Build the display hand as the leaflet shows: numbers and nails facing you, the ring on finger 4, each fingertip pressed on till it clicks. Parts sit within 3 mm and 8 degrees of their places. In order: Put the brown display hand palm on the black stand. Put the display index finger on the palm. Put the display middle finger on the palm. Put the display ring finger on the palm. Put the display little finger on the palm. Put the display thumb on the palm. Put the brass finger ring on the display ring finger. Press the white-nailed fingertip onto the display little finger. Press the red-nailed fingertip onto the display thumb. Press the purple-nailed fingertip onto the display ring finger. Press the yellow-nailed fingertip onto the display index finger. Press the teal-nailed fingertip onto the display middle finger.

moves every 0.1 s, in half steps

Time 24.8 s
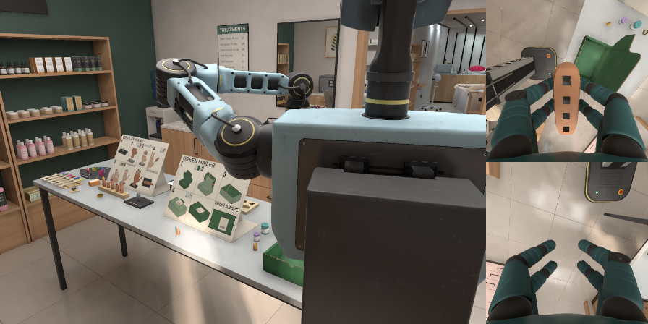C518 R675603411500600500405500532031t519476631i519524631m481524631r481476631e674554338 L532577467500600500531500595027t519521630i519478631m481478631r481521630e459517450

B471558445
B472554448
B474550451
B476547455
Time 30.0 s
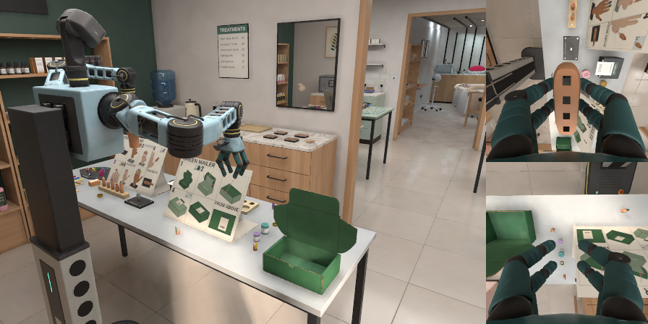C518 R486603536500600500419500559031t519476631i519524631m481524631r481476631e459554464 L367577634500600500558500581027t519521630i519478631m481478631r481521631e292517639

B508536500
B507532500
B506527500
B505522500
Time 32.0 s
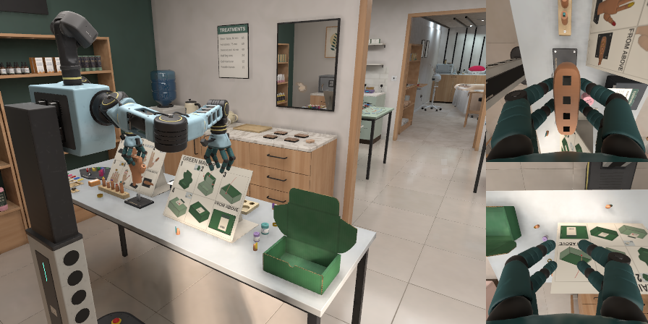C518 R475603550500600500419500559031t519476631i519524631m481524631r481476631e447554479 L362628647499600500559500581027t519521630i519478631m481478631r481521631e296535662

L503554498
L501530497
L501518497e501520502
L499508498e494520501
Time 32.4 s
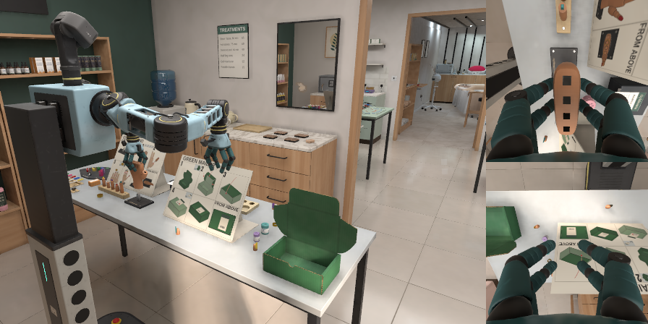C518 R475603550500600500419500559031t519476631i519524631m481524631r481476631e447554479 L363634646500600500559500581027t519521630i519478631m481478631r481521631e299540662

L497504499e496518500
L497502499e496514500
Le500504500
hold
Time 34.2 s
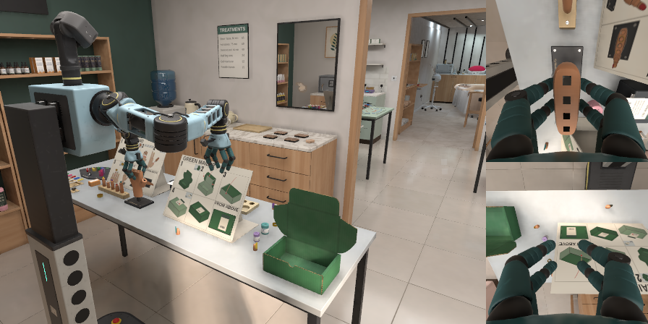C518 R475603550500600500419500559031t519476631i519524631m481524631r481476631e447554479 L362645644501600500560500580027t519521630i519478631m481478631r481521631e301547663

L497534499
L497530499e503526498
L497522499e496526498
L496516498e498526497
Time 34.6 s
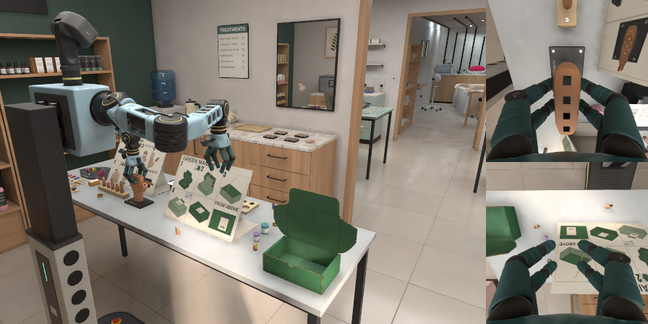C518 R475603550500600500419500559031t519476631i519524631m481524631r481476631e447554479 L362650644501600500560500580027t519521630i519478631m481478631r481521631e302551662

L497510499
hold
hold
hold
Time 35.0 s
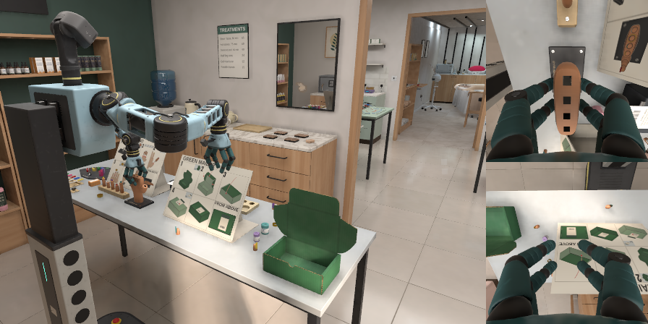C518 R475603549500600500419500559031t519476631i519524631m481524631r481476631e447554479 L362652644501600500560500580027t519521630i519478631m481478631r481521631e301553662

Lt500478492i500537479m500537479r500464481
L497500499t500492498i500514495m500514495r500487496
L497498499t500501500i500499500m500499500r500501500
L497492499t500503500i500497500m500497500r500503500
L497476499t500504500i500495500m500495500r500504500
L497458499t500505500i500495500m500495500r500505500
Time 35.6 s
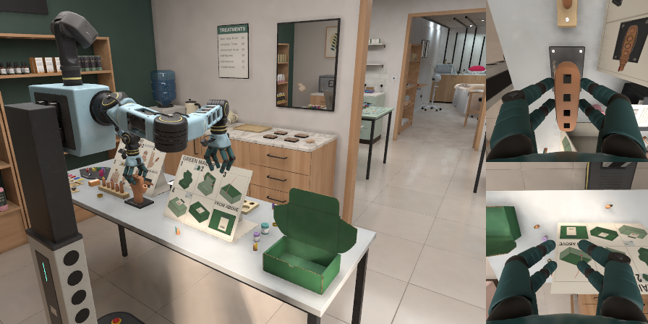C518 R475603550500600500419500559031t519476631i519524631m481524631r481476631e447554479 L362649644501600500560500580036t519526631i519474631m481474631r481526631e301552662

L494440501
L488430507
L470420521
L449416536
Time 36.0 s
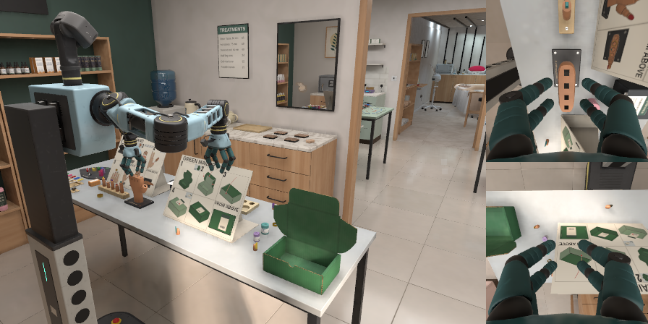C518 R475603550500600500419500559031t519476631i519524631m481524631r481476631e447554479 L359637646501600500560499580042t519529631i519471631m481471631r481529631e295547662

L421426555
L398444575
L382472587
L374494594
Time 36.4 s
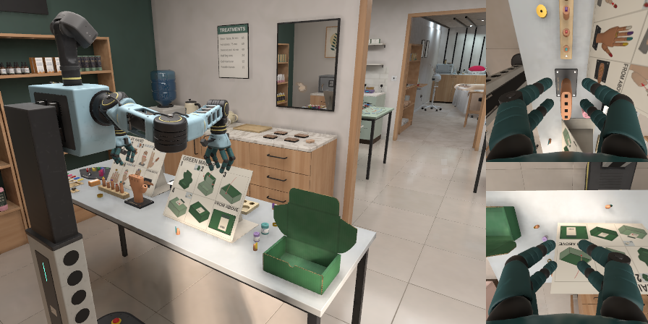C518 R475603550500600500419500559031t519476631i519524631m481524631r481476631e447554479 L343628658502600500560499580042t519529631i519471631m481471631r481529631e274543657

L371508596
L371512596
L370512594502498503500
L372512593
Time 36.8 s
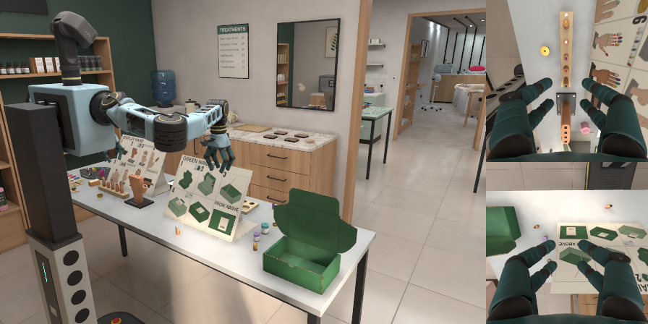C518 R475603550500600500419500559031t519476631i519524631m481524631r481476631e447554479 L321630675501600499559500580042t519529631i519471631m481471631r481529631e257545647

L384512583
L400510571501500502500
L426508552
L449504536
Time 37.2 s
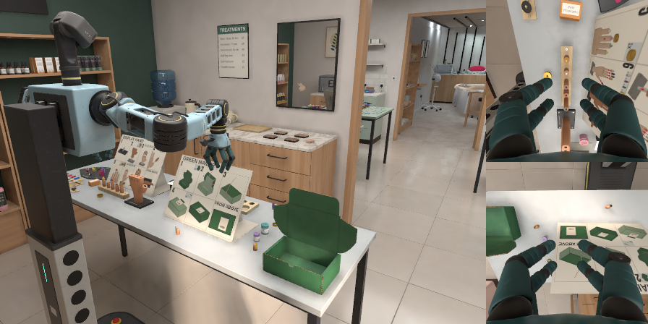C518 R475603550500600500419500559031t519476631i519524631m481524631r481476631e447554479 L305632686501600499559500581042t519529631i519471631m481471631r481529631e251547641

L471502522
L482500513
L490500506
hold
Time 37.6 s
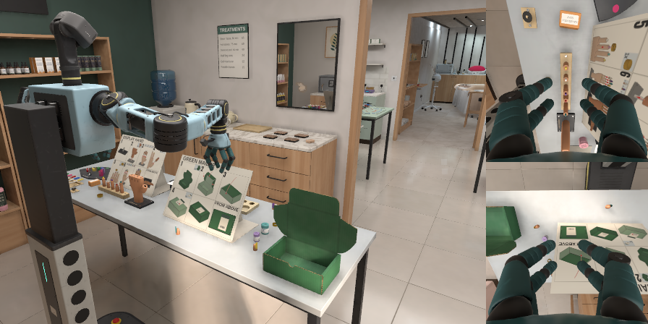C518 R475603550500600500419500559031t519476631i519524631m481524631r481476631e447554479 L302632689501600500559500580042t519529631i519471631m481471631r481529631e250547641

L496500500
hold
hold
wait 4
L493518500t500496500i500505500m500505500r500495500
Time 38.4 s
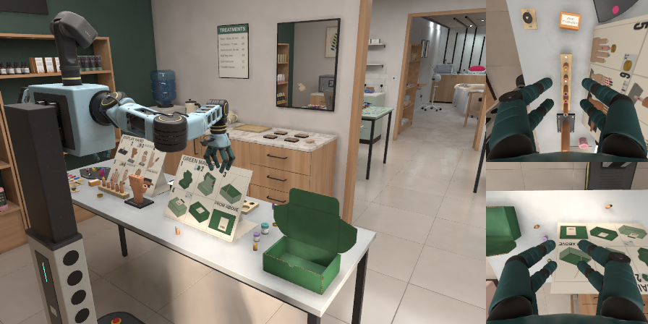C518 R475603550500600500419500559031t519476631i519524631m481524631r481476631e447554479 L302632689500600500559500581042t519529631i519471631m481471631r481529631e250547641

L488544503
L481578507t500499500i500501500m500501500r500499500
L479600511t500493498i500511497m500511497r500489497
L476606510501500502500t500500501i500501500m500501500r500499500
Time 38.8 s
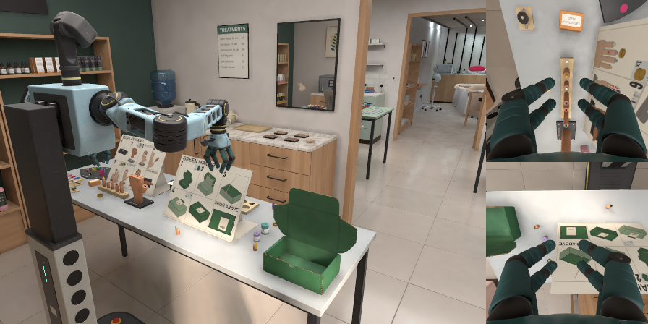C518 R475603550500600500419500559031t519476631i519524631m481524631r481476631e447554479 L299643690500600499559500581032t519525630i519476630m481476630r481524631e254548644

L477602509t500493498i500511497m500511497r500489497
L483586506t500501501i500497501m500497501r500503501
L489572502
L494552499i500494502m500494502
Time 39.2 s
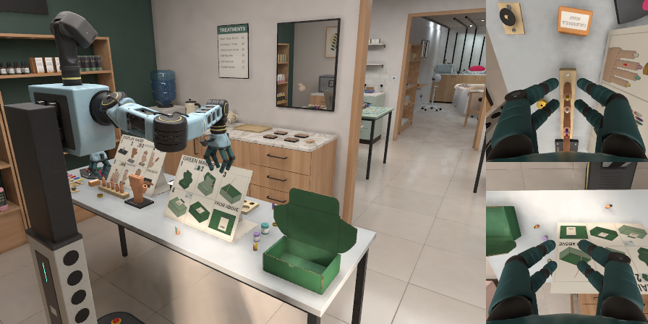C518 R475603550500600500419500559031t519476631i519524631m481524631r481476631e447554479 L296660692500600499559501581027t519522631i519479630m481479630r481521630e261552649

L498536497r500503501
L499522498t500501500
L500514500
L499510498
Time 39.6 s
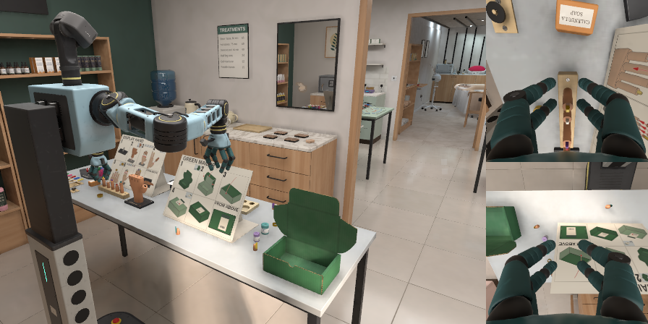C518 R475603550500600500419500559031t519476631i519524631m481524631r481476631e447554479 L296665692500600500559500581032t519524631i519476631m481476631r481524631e264554651

hold
hold
hold
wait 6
Lm500509500r500492500
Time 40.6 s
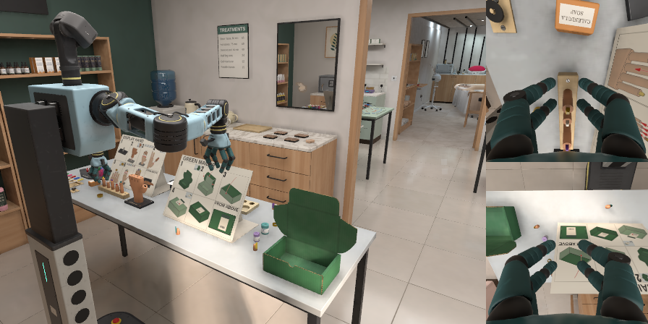C518 R475603550500600500419500559031t519476631i519524631m481524631r481476631e447554479 L296666692500600500559500581032t519524631i519476631m481476631r481524631e264554651

Lm500509501r500491501
Lm500509501r500491501
Lm500510500r500490500
L499500498m500508499r500491499
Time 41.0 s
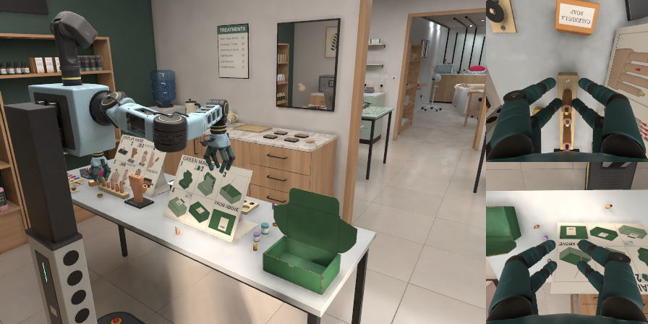C518 R475603550500600500419500559031t519476631i519524631m481524631r481476631e447554479 L296666692500600500559500581032t519524631i519476631m481485633r481515633e264554651

Lm500513497r500487498
Lm500514496r500486497
hold
hold
L499484498
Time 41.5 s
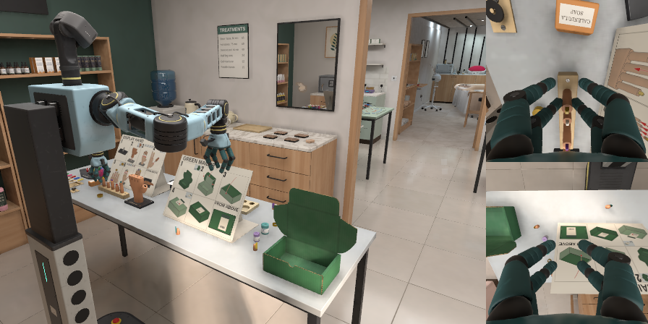C518 R475603550500600500419500559031t519476631i519524631m481524631r481476631e447554479 L296665692500600500559500581032t519524631i519476631m481486633r481514634e264554651

L499464498r500487495
L499440498
L501428497
L513418487
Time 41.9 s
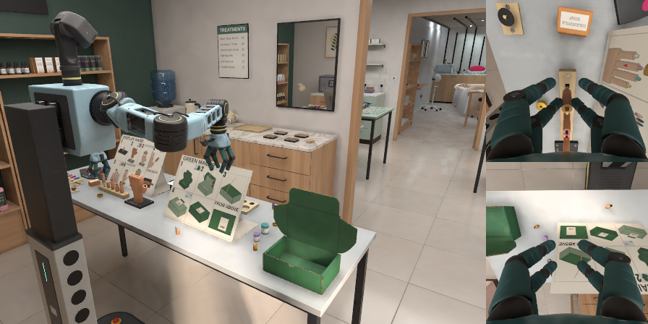C518 R475603550500600500419500559031t519476631i519524631m481524631r481476631e447554479 L296657692500600500559500581032t519524631i519476631m481486634r481514634e259551648

L533416473
L565424449
L592438429
L610448416
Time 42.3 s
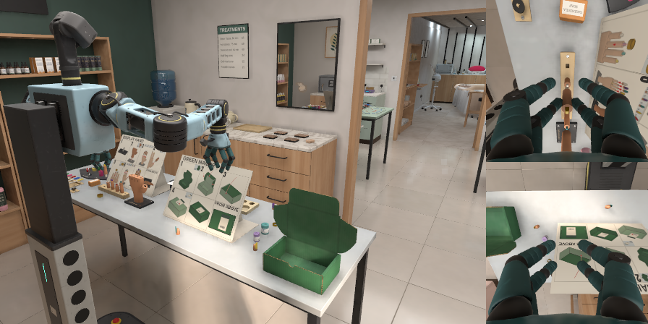C518 R475603550500600500419500559031t519476631i519524631m481524631r481476631e447554479 L305644685500600501559500581032t519524631i519476631m481486634r481514634e255548645

L619452410
L619452408
L619452408
L618452409
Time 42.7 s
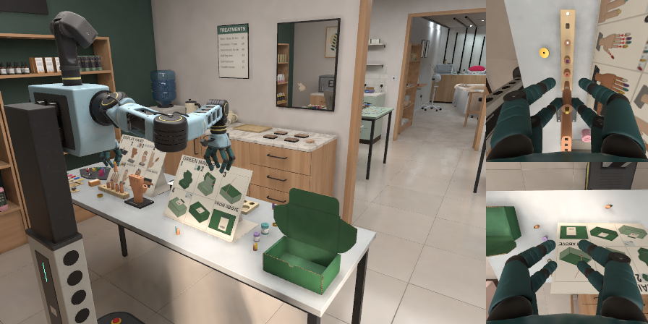C518 R475603550500600500419500559031t519476631i519524631m481524631r481476631e447554479 L326636670499600501559500581032t519524631i519476631m481486634r481514634e260548649

L618452409e577490549
L618452409e594488550
L616452410e604488547
L611454410e614488540
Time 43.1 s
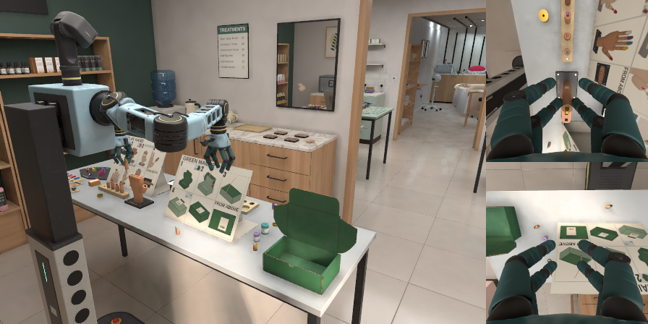C518 R475603550500600500419500559031t519476631i519524631m481524631r481476631e447554479 L347627655499600501559500581032t519524631i519476631m481486634r481514634e275547658

L606458416
L588474429
L565492446
L537512468
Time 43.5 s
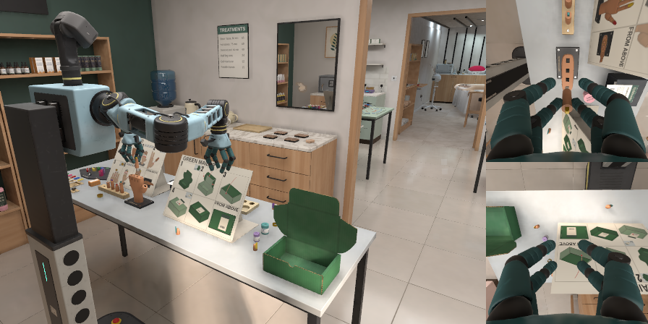C518 R475603550500600500419500559031t519476631i519524631m481524631r481476631e447554479 L363622642499600501559500581032t519524631i519476631m481486634r481514634e293545662

L515522486
L501524497
L497518499
L497510499
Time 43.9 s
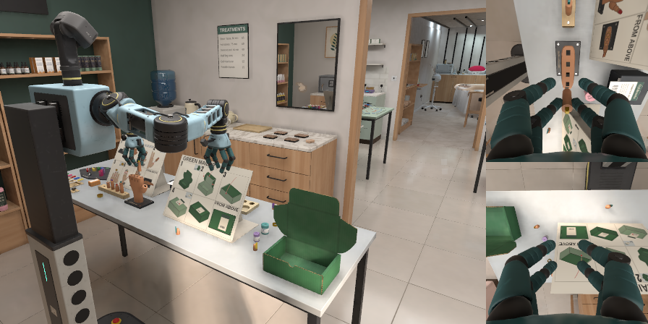C518 R475603550500600500419500559031t519476631i519524631m481524631r481476631e447554479 L365626641499600500559500581032t519524631i519476631m481486634r481514634e296547662

L497506499
hold
hold
hold
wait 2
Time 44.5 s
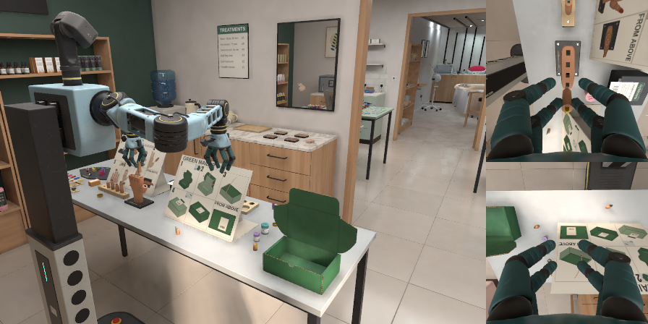C518 R475603550500600500419500559031t519476631i519524631m481524631r481476631e447554479 L365627641500600500559500581032t519524631i519476631m481486634r481514634e296548662

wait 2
L497508499
L496516500502502499500
L497518502
L497516502
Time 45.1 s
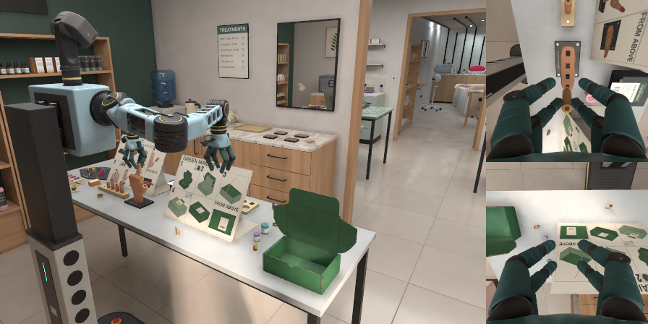C518 R475603550500600500419500559031t519476631i519524631m481524631r481476631e447554479 L365629641500600501560500580032t519524631i519476631m481486634r481514634e296549662

L498514501
L497512499
L497508499
hold
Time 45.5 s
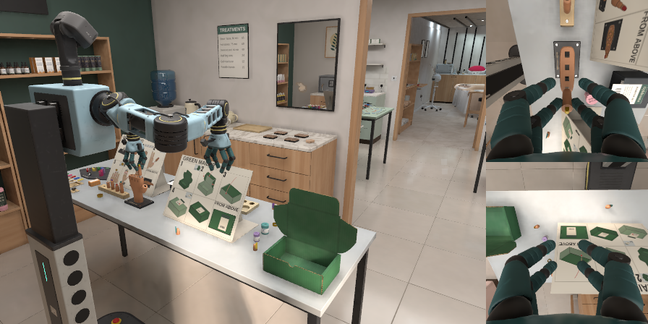C518 R475603550500600500419500559031t519476631i519524631m481524631r481476631e447554479 L365631641500600501560500580032t519524631i519476631m481486634r481514634e297550662

hold
hold
L496508498
L496516498
L497520499
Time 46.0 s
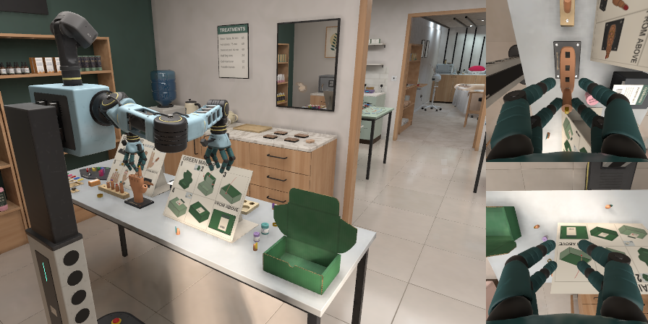C518 R475603550500600500419500559031t519476631i519524631m481524631r481476631e447554479 L365633641500600501560500580032t519524631i519476631m481486634r481514634e297551662

L497518499
hold
hold
hold
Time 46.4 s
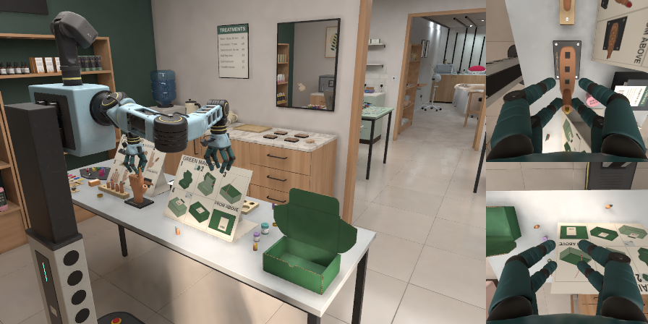C518 R475603549500600500419500559031t519476631i519524631m481524631r481476631e447554479 L365635641500600501560499580032t519524631i519476631m481486633r481514634e297551662

Lm500507498r500493498
L497500502m500499500r500499500
L497492502t500502500i500498500m500498500r500502500
L496482500t500505500i500495500m500496500r500504500
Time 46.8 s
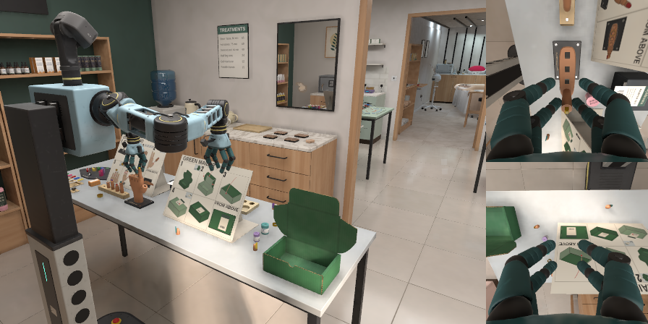C518 R475603550500600500419500559031t519476631i519524631m481524631r481476631e447554479 L365634641500600501560499580034t519525631i519475631m481484634r481516634e297551662

L496458500t500503500i500497500m500496499r500504499
L490444504t500498500i500502500m500495499r500505499
L467456523t500496500i500503500m500491498r500510498e458474497
L436490544m500493498r500507498e426484491
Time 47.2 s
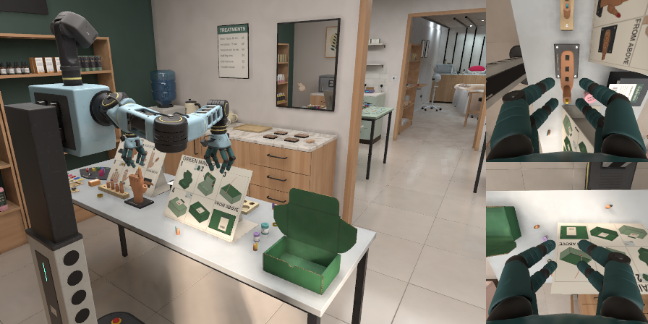C518 R475603549500600500419500559031t519476631i519524631m481524631r481476631e447554479 L362627643500600501560499580033t519525631i519475631m481477632r481524633e294548662

L412536563m500496499r500503498e415500484
L401570572498498501500m500500499
L396592576
L398598575500498500500
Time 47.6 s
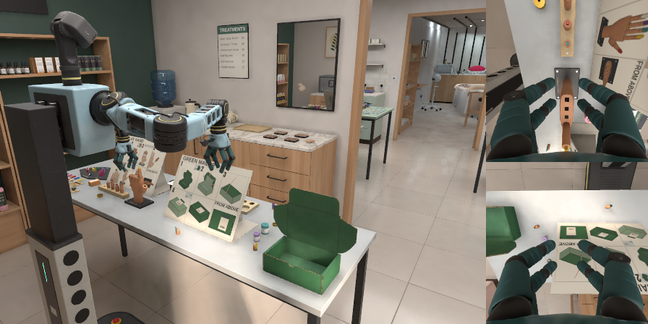C518 R475603550500600500419500559031t519476631i519524631m481524631r481476631e447554479 L346638656500600499559500581032t519524631i519476631m481476631r481525631e279549659

L402594570
L409588566
L430580550
L453572534
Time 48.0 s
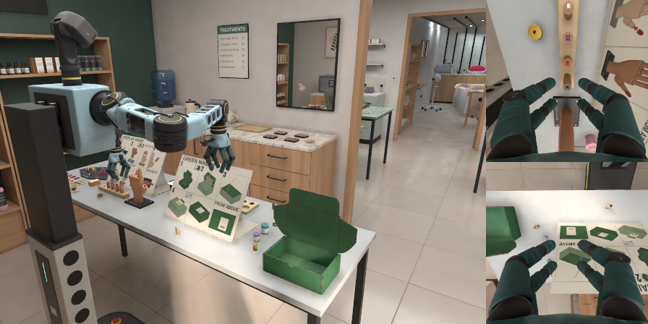C518 R475603550500600500419500559031t519476631i519524631m481524631r481476631e447554479 L332654666500600499559500581032t519524631i519476631m481476631r481525631e271553655

L476560515
L490546504e521510508
L497530499e521508508
L500518500e512506504
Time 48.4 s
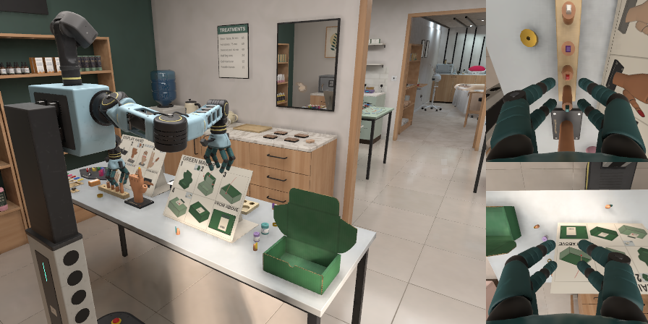C518 R475603550500600500419500559031t519476631i519524631m481524631r481476631e447554479 L330662667500600500559500581032t519524631i519476631m481476631r481525631e273556656

L499510498e506506501
L499506498
hold
hold
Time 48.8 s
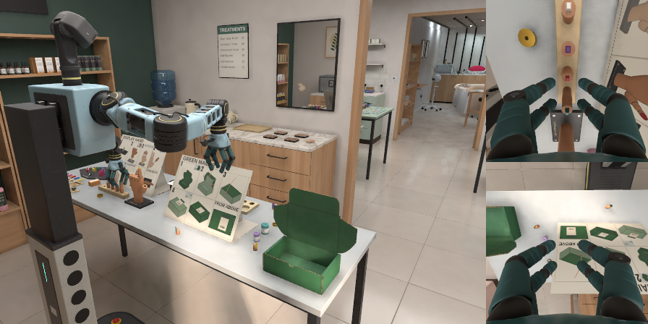C518 R475603550500600500419500559031t519476631i519524631m481524631r481476631e447554479 L330663667500600500559500581032t519524631i519476631m481476631r481525631e274556656

hold
L499500498
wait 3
Lm500509501r500491501
hold
Lm500509501r500490501
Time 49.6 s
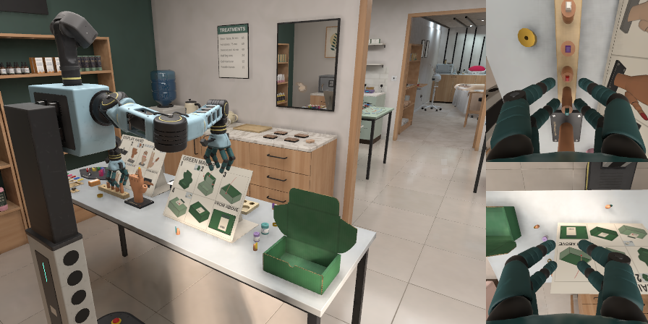C518 R475603550500600500419500559031t519476631i519524631m481524631r481476631e447554479 L330663667500600500559500581032t519524631i519476631m481481632r481519632e274557656

Lm500511499r500489499
Lm500508499
Lm500513497r500487497
Lm500514496r500486496
hold
Lm500513496
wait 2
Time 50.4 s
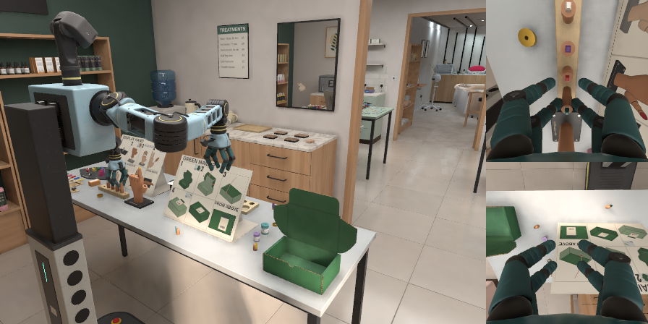C518 R475603550500600500419500559031t519476631i519524631m481524631r481476631e447554479 L330663667500600500559500581032t519524631i519476631m481486633r481514633e274556656

L499482498
L499462498
L500438500
L499424498
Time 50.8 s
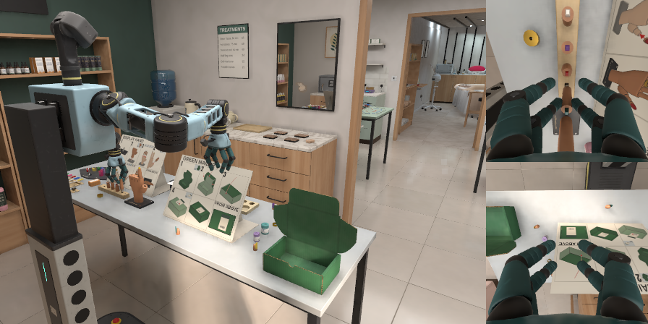C518 R475603550500600500419500559031t519476631i519524631m481524631r481476631e447554479 L330656667500600500559499581032t519524631i519476631m481486634r481514633e271554655

L506408491
L517394482
L538380470
L555374456498500501500
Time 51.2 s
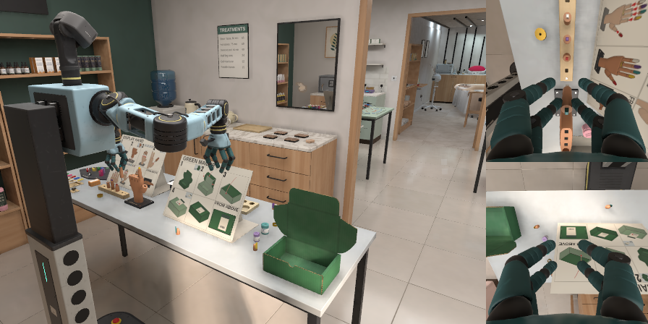C518 R475603550500600500419500559031t519476631i519524631m481524631r481476631e447554479 L334637664501600501559499581032t519524631i519476631m481486634r481514633e266549653

L571376444e530468519
L581386436e553468529
L592414429e579470536
L598446423e601480539
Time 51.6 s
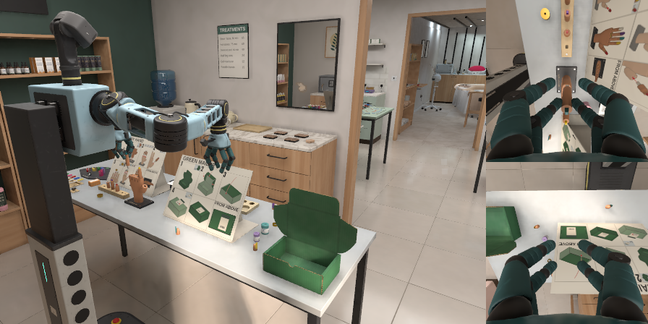C518 R475603550500600500419500559031t519476631i519524631m481524631r481476631e447554479 L349619654500600501559499581032t519524631i519476631m481486634r481514633e273544657

L588482429
L569508444
L540526466
L516532483
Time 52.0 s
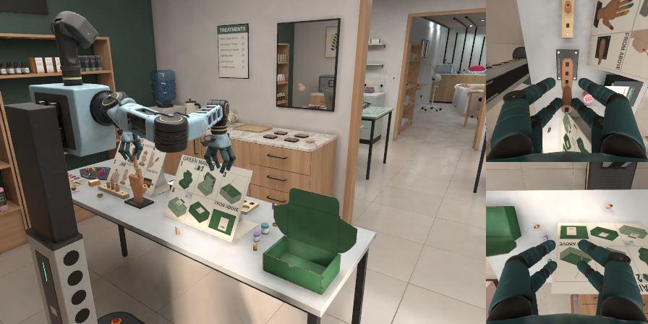C518 R475603550500600500419500559031t519476631i519524631m481524631r481476631e447554479 L360621645499600500559500581032t519524631i519476631m481486634r481514633e288544661

L501526494
L497518499
L497510499
L497506499
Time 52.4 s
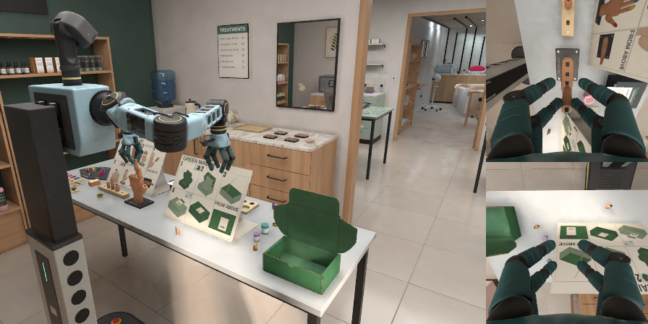C518 R475603550500600500419500559031t519476631i519524631m481524631r481476631e447554479 L360624645500600500559500581032t519524631i519476631m481486634r481514633e290546662

hold
L497502499
hold
L497500499
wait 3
L497508499500502500500
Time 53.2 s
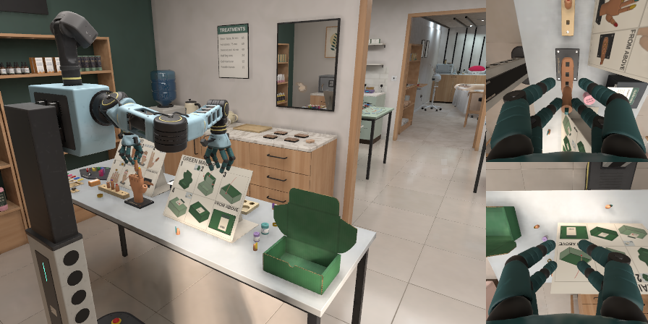C518 R475603550500600500419500559031t519476631i519524631m481524631r481476631e447554479 L360624645500600500559500581032t519524631i519476631m481486634r481514633e289546662

L497514499
L497518499498502501500
L499516498
L498514501
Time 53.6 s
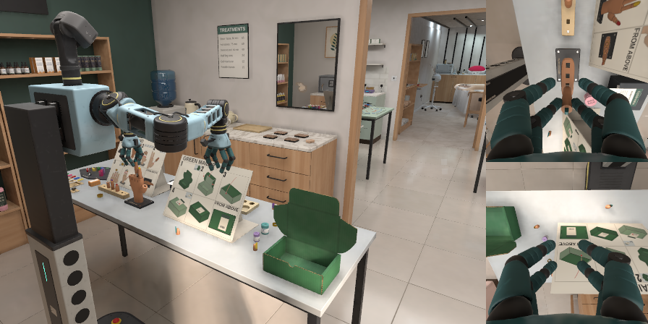C518 R475603550500600500419500559031t519476631i519524631m481524631r481476631e447554479 L360627645499600499560501580032t519524631i519476631m481486634r481514633e290547662

L498512501
L497508499
hold
hold
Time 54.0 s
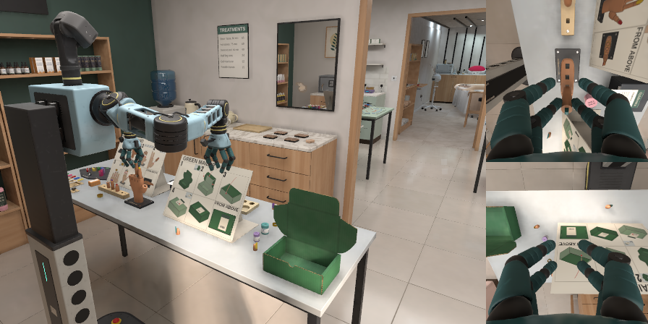C518 R475603550500600500419500559031t519476631i519524631m481524631r481476631e447554479 L361629645499600499560501580032t519524631i519476631m481486634r481514633e291548662

hold
L497510499
L497518499
L497520499
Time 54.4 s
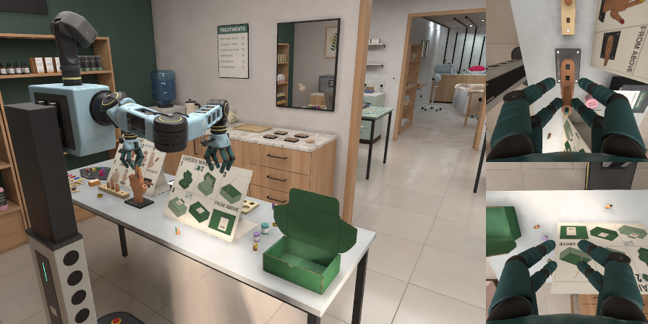C518 R475603550500600500419500559031t519476631i519524631m481524631r481476631e447554479 L360630645499600499560501580032t519524631i519476631m481486634r481514633e291549662

L497516499
L497510499
hold
hold
